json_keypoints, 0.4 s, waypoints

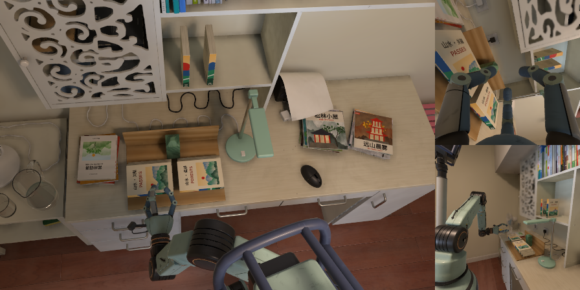R 461 315 209, 97 -25 -1, -17 -69 70, 46, tips 0 -31 147, 27 16 146, -27 16 147. Base. Camera 33 375 1457, 38 -23 -90, -37 -92 8
{"arm": {"points": [345.2, 345.3, 209.7, 467.1, 338.3, 185.8, 455.7, 292.4, 232.1], "thumb": [0.0, -30.8, 147.0], "index": [27.0, 15.8, 146.3], "middle": [-27.1, 15.7, 147.1]}, "base": [0.0, 0.0, 0.000]}

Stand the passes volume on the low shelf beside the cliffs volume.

{"arm": {"points": [321.1, 383.4, 120.1, 441.8, 371.1, 92.4, 432.6, 334.9, 146.9], "index": [26.9, 15.8, 147.1], "middle": [-27.2, 15.7, 147.1]}, "base": [0.0, 0.3, 0.000]}
